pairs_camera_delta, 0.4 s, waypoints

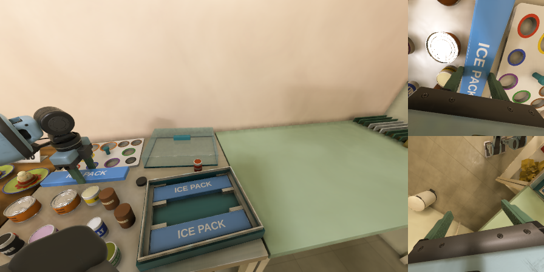R 422 145 -18, 0 85 53, -87 -26 42, 110. L -419 133 517, 0 85 53, -11 -53 84, 56. Base. Head 30 32. Camera 450, 0 -85 -53

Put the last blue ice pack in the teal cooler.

R: position x=+1 y=-1 z=+0 rotation rx=+0.0 ry=+0.1 rz=+0.0 | L: position x=+80 y=-23 z=-38 rotation rx=+0.2 ry=-0.2 rz=-0.2 grip=-7 | base forward=+0 left=+0 turn_left=+0.0 | head pan=-0.6 tilt=-0.2
